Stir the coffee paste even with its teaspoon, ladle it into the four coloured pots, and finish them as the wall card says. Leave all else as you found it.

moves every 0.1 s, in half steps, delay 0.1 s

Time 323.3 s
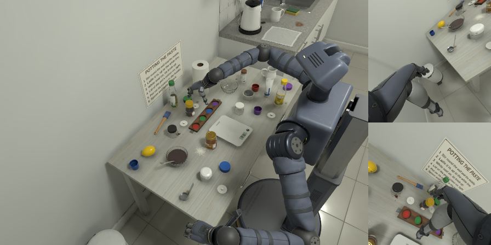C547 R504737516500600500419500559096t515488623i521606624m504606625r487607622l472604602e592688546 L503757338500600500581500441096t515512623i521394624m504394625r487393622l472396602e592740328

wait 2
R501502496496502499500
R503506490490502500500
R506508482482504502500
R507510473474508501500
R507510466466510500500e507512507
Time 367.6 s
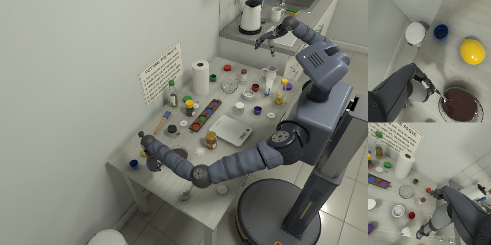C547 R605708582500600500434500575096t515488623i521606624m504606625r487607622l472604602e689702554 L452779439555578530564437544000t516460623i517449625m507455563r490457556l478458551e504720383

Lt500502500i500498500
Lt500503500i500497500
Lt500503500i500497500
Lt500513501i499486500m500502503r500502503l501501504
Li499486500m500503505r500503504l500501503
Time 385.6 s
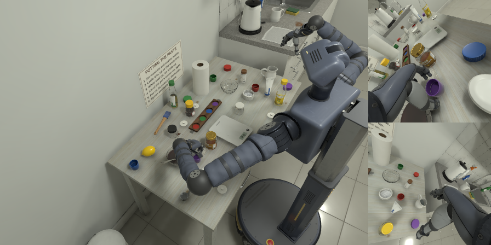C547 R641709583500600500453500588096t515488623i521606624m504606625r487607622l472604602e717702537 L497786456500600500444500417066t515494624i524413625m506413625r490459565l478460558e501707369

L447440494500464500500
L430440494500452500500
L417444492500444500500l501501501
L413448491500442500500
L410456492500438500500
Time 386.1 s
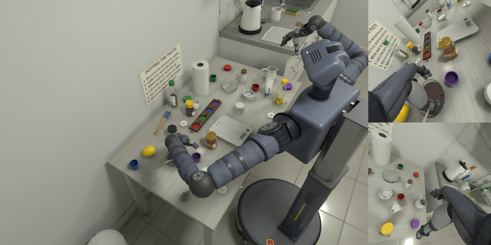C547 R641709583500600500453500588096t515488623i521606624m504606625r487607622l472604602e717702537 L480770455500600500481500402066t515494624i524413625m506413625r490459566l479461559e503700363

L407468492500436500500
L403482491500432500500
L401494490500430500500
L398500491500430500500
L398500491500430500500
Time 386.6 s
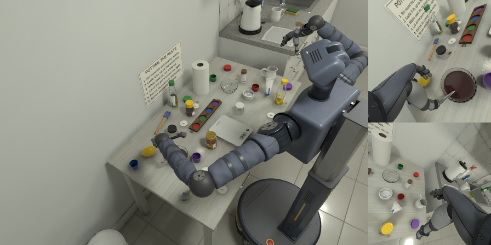C547 R641709583500600500453500588096t515488623i521606624m504606625r487607622l472604602e717702537 L455764452501600500541500409066t515494624i524413625m506413625r490459566l479461560e503698363

L398500491499430502500
L398502491499430502500e479516546
L399506493499430502500
L401512493499432502500
L409524493499436502500
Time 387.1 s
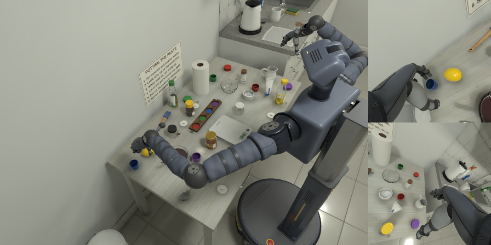C547 R641709583500600500453500588096t515488623i521606624m504606625r487607622l472604602e717702537 L428765450501600501587500451066t515494624i524413625m506413625r490459566l479461560e498703374

L419536493499442502500
L437544494499456502500
L458546497499470502500
L478538499499484502500
L493526500
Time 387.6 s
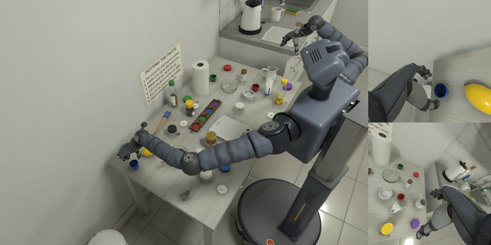C547 R641709583500600500453500588096t515488623i521606624m504606625r487607622l472604602e717702537 L410775449500600501600500490066t515494624i524413625m506413625r490459566l479461560e495710392

L498512499
hold
hold
L502506501
L503514500498498499500
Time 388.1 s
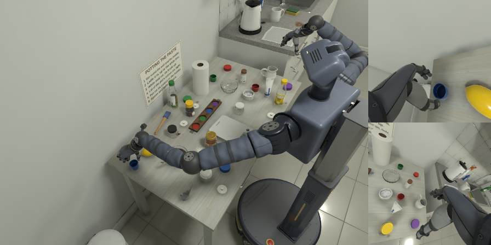C547 R641709583500600500453500588096t515488623i521606624m504606625r487607622l472604602e717702537 L410777448500600500600500491067t515494624i524413625m506413625r490459566l479461560e495712394

L504524501
L504534501
L503542500
L503546500
L503542500
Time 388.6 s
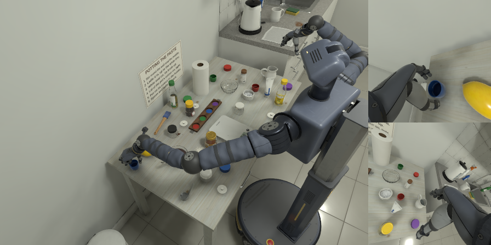C547 R641709583500600500453500588096t515488623i521606624m504606625r487607622l472604602e717702537 L411785449500600500600500492067t515494624i524413625m506413625r490459566l479461560e495715397

L501532498
L500522500
L500514500
hold
hold
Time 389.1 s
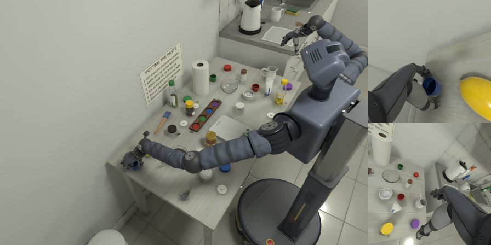C547 R641709583500600500453500588096t515488623i521606624m504606625r487607622l472604602e717702537 L411792448500600500600500492067t515494624i524413625m506413625r490459566l479461560e496719399

Lt500495500i500504500m500504500
Lt500487500i500512500m500512500
Li500512500m500512500
Lt500497500i500501500m500501500
Lt501487498i499505499m500505498r500500498l500500498
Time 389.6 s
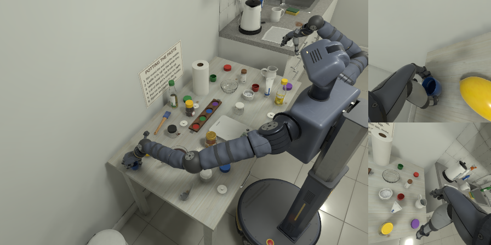C547 R641709583500600500453500588096t515488623i521606624m504606625r487607622l472604602e717702537 L411792448500600500600500492046t515484624i524423625m506423625r490459566l479461560e496719399

Lt502474494i498512498m500511497r500500497
Lt503467491i498518497m500516496r500500497l501500497
L500494500t502470492m500515496r500500497
L502484501t502471492m500515496r500500497l501499497e496486492
L503468500t502474493i499515497m500513496r500500497
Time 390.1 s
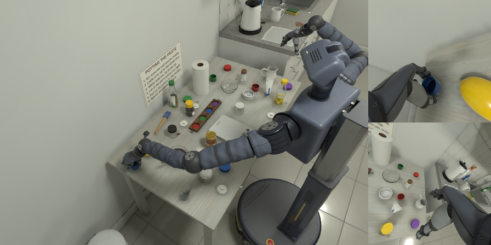C547 R641709583500600500453500588096t515488623i521606624m504606625r487607622l472604602e717702537 L411791448500600500600500492042t515481624i524424625m506424625r490460562l479461556e496719399

L510456497500498500500t502478495i499512498m500511498r500500497l500500498
L525446493500496500500t502481496i499510498m500509498r500499497l500500498
L543438489500494500500t502484497i498509499m500508499l500500498
L563436484500490500500t502486497i499508499m500507498r499499498l500499498
L580438481500488500500t501487498
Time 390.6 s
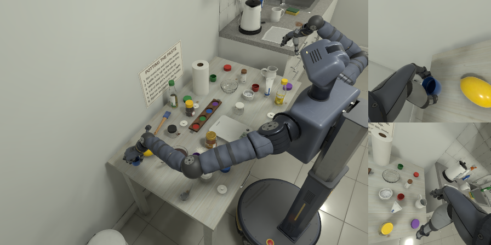C547 R641709583500600500453500588096t515488623i521606624m504606625r487607622l472604602e717702537 L418778447500600500600500495043t515481624i524423626m506424625r490459558l479460553e495712389

L588440480500488497500t501488498i499508499m500506498r500499499l500499499
L594444479500488497500t501487498l500499499
L597454479500486497500t501485498r500499499
L601468477500486497500
L604488476500484497500
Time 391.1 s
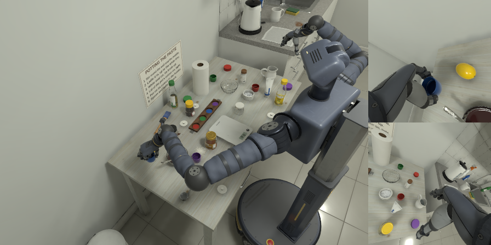C547 R641709583500600500453500588096t515488623i521606624m504606625r487607622l472604602e717702537 L442764441500600500600500507043t515482624i524424626m506424625r490458556l478459551e499703371

L604506476498484499500
L601526477498486499500
L597544479500486497500
L591556479500486497500
L580560481501488498500
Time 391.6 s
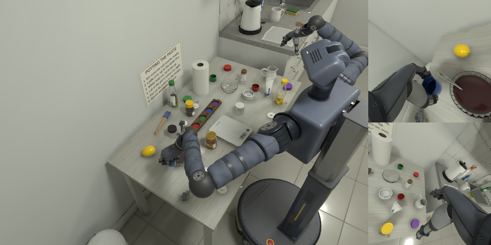C547 R641709583500600500453500588096t515488623i521606624m504606625r487607622l472604602e717702537 L468769435500600500598500521043t515482625i524424626m506424625r490458556l478459551e503700363

L562558486500492500500
L543550489498494499500
L524536495e496510509
L508522499e496502505
Le498498503
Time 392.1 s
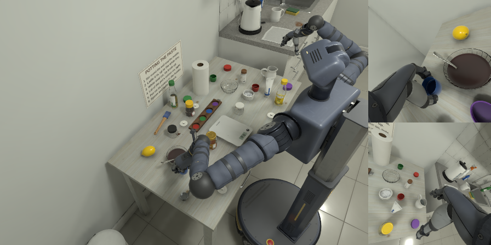C547 R641709583500600500453500588096t515488623i521606624m504606625r487607622l472604602e717702537 L480781432500600500596500526043t515482625i524424626m506424625r490458556l478459551e503703364

L500502500
hold
L500500500
L500502500
L500506500
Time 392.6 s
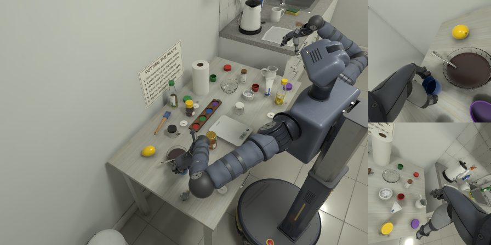C547 R641709583500600500453500588096t515488623i521606624m504606625r487607622l472604602e717702537 L480782432500600499596500526043t515482625i524424626m506424625r490458556l478459551e503703364

L500514500
L500524500502500501500
L498534499
L498536499
L500530500
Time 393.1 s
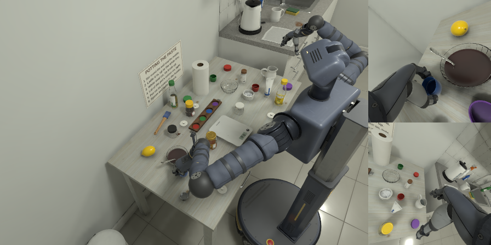C547 R641709583500600500453500588096t515488623i521606624m504606625r487607622l472604602e717702537 L480788432500600500596500526043t515482625i524424626m506424625r490458556l478459551e503705365

L500520500
L500512500t500489498i499506499m500505499
Lt500496500i500502500m500502500
Lt500501500i500499500m500499500
Lt500502500i500498500m500498500
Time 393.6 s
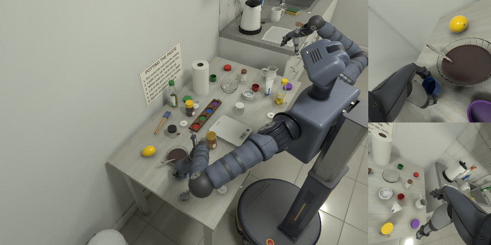C547 R641709583500600500453500588096t515488623i521606624m504606625r487607622l472604602e717702537 L480792432500600500596500526045t515483625i524423626m506424625r490458556l478459551e502707367

Lt500503500i500497500m500497500
Lt500504500i500496500m500496500
Lt500510500i500491500m500491500r500500503l500500503
Lr500501504l500501503
Lt500505500r500502507l501502506
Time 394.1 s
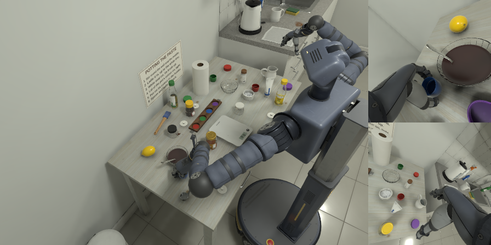C547 R641709583500600500453500588096t515488623i521606624m504606625r487607622l472604602e717702537 L480792432500600500596500526061t515491625i524415626m506415625r490458558l478459552e502707367

Lr500500504l500501504
Lm501500500r500500503l500500503
Lr500500502l500500502
hold
Lr500500502
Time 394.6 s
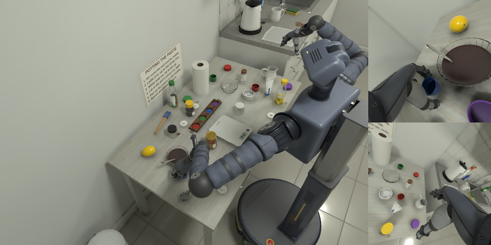C547 R641709583500600500453500588096t515488623i521606624m504606625r487607622l472604602e717702537 L480792432500600500596500526066t515494625i524412626m507413625r490459564l478460558e502707367

Ll501500501
Lr500501501
Rr500499500 Lr500501501
Ri501500500m501500500r500480501l501492504
Ri502500500m502500500r501448487l503463506
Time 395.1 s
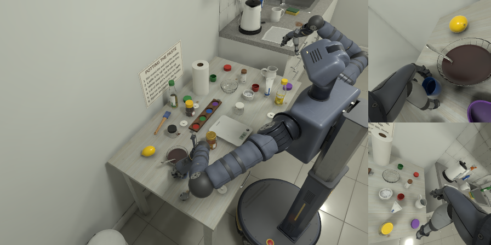C547 R641709583500600500453500588096t515488623i521606624m504606625r487605622l472604602e717702537 L480792432500600500596500526066t515494625i524412626m507413625r490460566l479460559e502707367

Ri502500500r502439457l507439486
Rr502461448l506449460
Rr502488463l504476457
Rr501499489l500497473
Rr500500498l500501490
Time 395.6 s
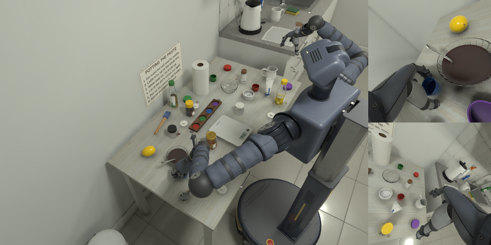C547 R641709583500600500453500588096t515488623i523606624m506606625r490540569l479538567e717702537 L480792432500600500596500526066t515494625i524412626m507413625r490460566l479460559e502707367

R500502500t500504501i500493501m500496500r500500497l500501496
R499510504497506500500t500512501i500485501m500488500 L500494500
R498522513493514503500i501486500m500488500 L501486498
R495542524484526506500t500513500i501491500m500488500 L502474501500502500500
R492560531478538506500t500505500i500496500m500495500e494492508 L502462504500504500500
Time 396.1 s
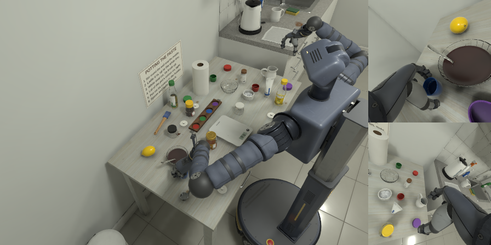C547 R640712585499600496459503591078t515499624i524590625m506594625r490540566l479539560e717702537 L480790432500600500596500526066t515494625i524412626m507413625r490460566l479460559e503707366

R486564537475546507500t500505500m500495500e467526525 L506456512500510500500
R478558538476548505500t500504500i500497500m500499500l500500499e447552536 L510454517500516500500
R467550535478552504500t500509500i500496500m500497500r500501498l500500498e421564544 L515452531500528500500
R453540530478558499500t500501500i500501500r500501500l501500500e405552550 L523446546500542500500
R439526523481562492500i500502500e398522552 L529442558501554498500
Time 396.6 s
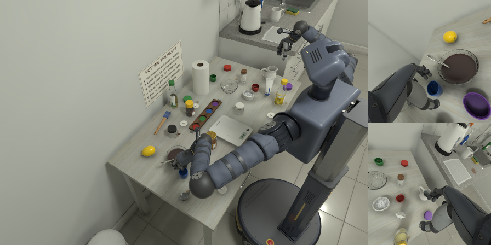C547 R634727593487596477501523597062t515510624i524585625m506588625r490540565l478539559e706709544 L483778437500600500600500510066t515494625i524412626m507413625r490460566l479460559e503702364

R430516519488564486500r500500501e394496552 L535442565501558498500
R429522513497558483500e404488541 L534442566500560500500
R434542509504546481500e422486530 L534440569500562500500
R444566506510536483500e444486519 L535440567500562500500
R456586506513528485500e460494511 L537440569501562498500
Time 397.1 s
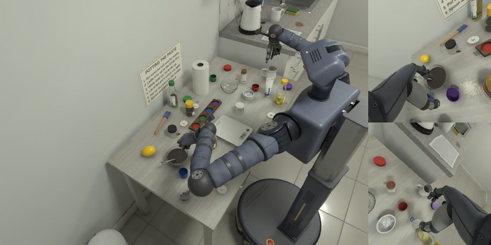C547 R617735598488597479551524583065t515507624i524587625m506587625r490541566l479539560e681710555 L492762455500600500590500457066t515494625i524412626m507413625r490460566l479460559e503700364

R465598504514522488500e466506505 L535442565501560498500
R468602504514516491500e463526500 L531448557500554500500
R472602505516514492500e461538496 L523462544500542500500
R475600504516512492500 L513474529500526500500
R480590503513510492500 L508486516501514498500
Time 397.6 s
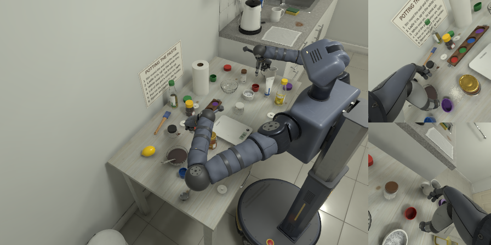C547 R608761600496600493567508574065t515507624i524587625m506587625r490541566l479539560e670713557 L500749469500600500561500421066t515494625i524412626m507413625r490460566l479460559e500699369

R484574501510508493500
R490554500
R496532499503502500500
R500516500
hold
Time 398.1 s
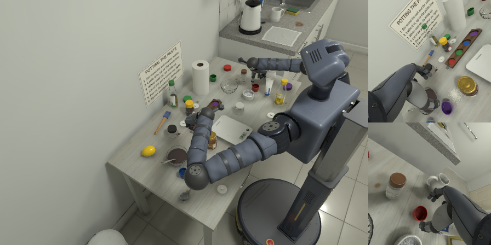C547 R605777600500600500570500571065t515507624i524587625m506587625r490541566l479539560e663721555 L500748471501600500558500418066t515494625i524412626m507413625r490460566l479460559e499699370

hold
hold
R501506498
R502512497
R502524497
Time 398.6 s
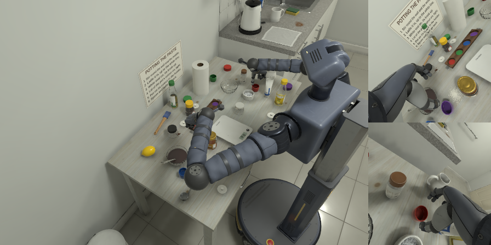C547 R605778600500600500570500571065t515507624i524587625m506587625r490541566l479539560e663722554 L500748470501600500558500418066t515494625i524412626m507413625r490460566l479460559e499699370

R502534497
R501542496
R501544496e494512495
R501540496
R501532498
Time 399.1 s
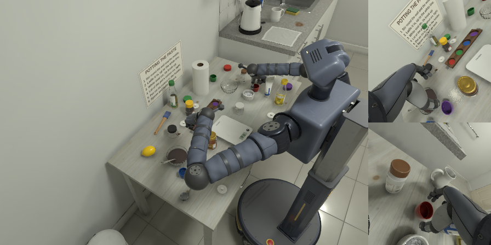C547 R606788599500600500570500571065t515507624i524587625m506587625r490541566l479539560e663725553 L500748470501600500558500418066t515494625i524412626m507413625r490460566l479460559e499699370

R500522500
R500512500
R500506500
hold
hold
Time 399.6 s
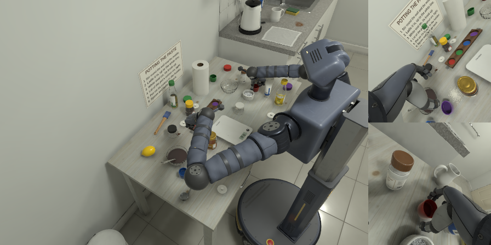C547 R606792599500600500570500571065t515507624i524587625m506587625r490541566l479539560e662727552 L500748470501600500558500418066t515494625i524412626m507413625r490460566l479460559e499699370

R500498500t500505500i500496500m501496500
Rt500513500i500488500m501488500
Ri500488500m500488500
Rt500503500i500499500m500498500
Rt501514498i499495499m500495498r500500498l500500498
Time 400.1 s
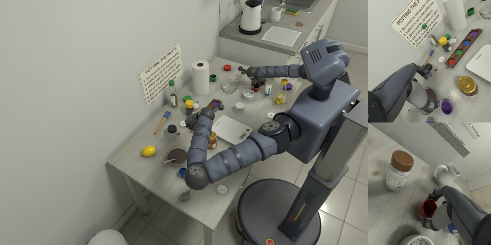C547 R606792599500600500570500571046t515516624i524577626m506577626r490541566l479539560e662727552 L500748470501600500558500418066t515494625i524412626m507413625r490460566l479460559e499699370

Rt502527494i499488498m500489497r500500497
Rt503532491i499483497m499485496l500500497
R500494500t502528492r500500497
R500486500i498483497m500484496r500500497l501500498
R500472500t502525493i498485497m500486496r500500497l501500498
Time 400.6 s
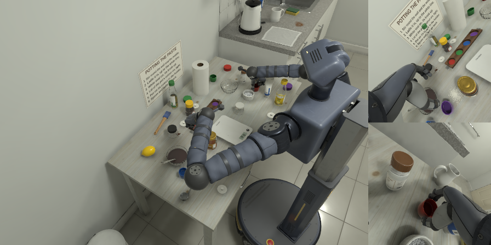C547 R606791599500600500570500571042t515520624i524577625m506576625r490541562l479540556e662727552 L500748471501600500558500418066t515494625i524412626m507413625r490460566l479460559e499699370

R501462498t502522495i498487498m500488497r500500497l500500498
R501456498t501519496i498489499m500491498l500500498
R500458500t501517497i499490499m500492498r499500497l500500498
R499466502t501515497i499491498m500493498l500501498
R500480500t501513498i499492499r500501498l500501498
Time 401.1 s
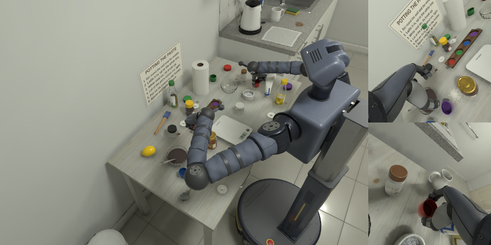C547 R606781599500600500570500571043t515519624i524577626m506576625r490540558l479540553e663724554 L500748470501600500558500418066t515494625i524412626m507413625r490460566l479460559e499699370

R500492500i499493499m500494499
Rr500501499l500501499
Rt501515497i499492499r499501499
hold
R500498500
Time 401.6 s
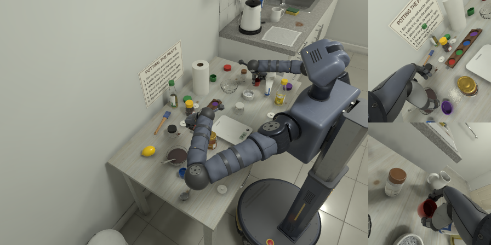C547 R606780599500600500570500571043t515518624i524577625m506576625r490542556l478541551e664723554 L500748470501600500558500418066t515494625i524412626m507413625r490460566l479460559e499699370

R500494500t501515497m500493498r500502499
R501486498t501516497i499491499m500492498
R501470498
R501452496500496500500e509476509
R500434490500488500500e516468512
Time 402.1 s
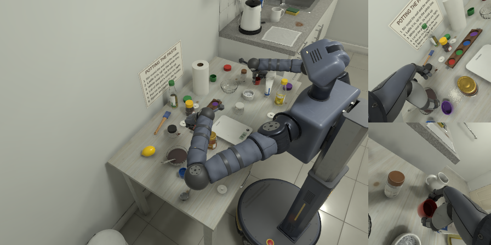C547 R606775599500600500570500571043t515519624i524577626m506576625r490543556l478542551e664722554 L500748471501600500558500418066t515494625i524412626m507413625r490460566l479460559e499699370

R501422486500484500500e522466511
R501412481500480500500e526464509
R502406480500476500500
R501404478500474500500
R501406478498474499500e523450509
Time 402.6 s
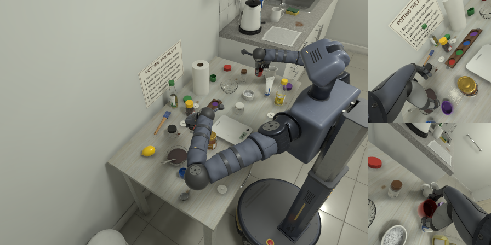C547 R606753595500600500556500583043t515519624i524577626m506576625r490543556l478542551e670713557 L500748470501600500558500418066t515494625i524412626m507413625r490460566l479460559e499699370

R501406478500474500500e525430510
R501406478500474500500e524422508
R501414481498476499500e522424504
R502426484498480499500e514438501
R501448488500486500500e510464500
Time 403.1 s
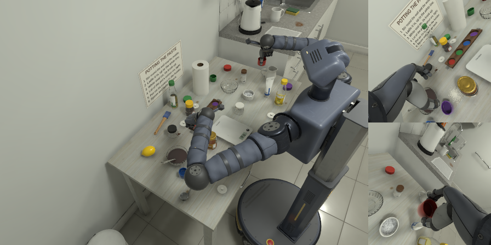C547 R606729589500600500536500593043t515519624i524577626m506576625r490543556l478542551e676696559 L500748470501600500558500418066t515494625i524412626m507413625r490460566l479460559e499700370

R500468493500492500500t502515497m500493498e504480498
R500488497
hold
R500500500
hold
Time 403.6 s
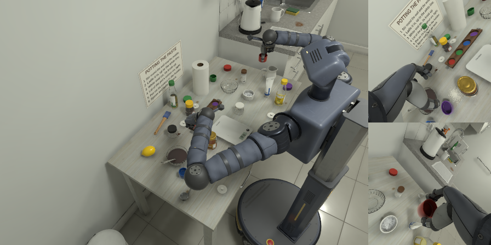C547 R606723588500600500531500595043t516518624i524577626m506576625r490543556l478542551e678690558 L500748470501600500558500418066t515494625i524412626m507413625r490460566l479460559e499699370

hold
B500500506
B500500516
B500500529
R497500498 L500500497 B500500541
